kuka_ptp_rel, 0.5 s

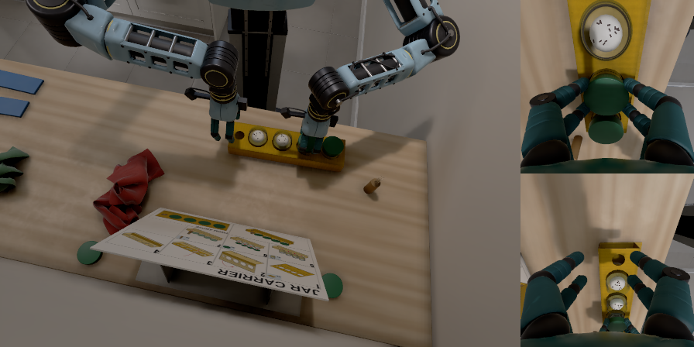R joints 84 37 -97 116 -99 83 90, 386 -88 989, -1 0 -100, -98 18 1, 57, tips 18 -37 131, 19 36 131, -19 36 131, -19 -37 131. L joints 51 43 -69 115 61 -94 55, 400 138 939, 1 0 -100, -98 18 -1, 39, tips 19 26 130, 19 -29 131, -19 -30 131, -19 27 130. Torso joints 791. Base. Camera 800 -33 1648, -39 4 -92, 1 100 4

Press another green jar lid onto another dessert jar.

R: PTP_REL {A1 -0.07, A2 -0.27, A3 0.03, A4 -0.80, A5 0.17, A6 -0.04, A7 -0.54}
R: GRIP(57.0)
L: PTP_REL {A1 -0.84, A2 -0.30, A3 -0.62, A4 -1.40, A5 -1.03, A6 1.32, A7 -0.76}
L: GRIP(24.3)
L: SET_thumb({thumb_x 1.1, thumb_y -0.8, thumb_z -1.8})
L: SET_middle({middle_x -2.0, middle_y 0.3, middle_z 0.8})
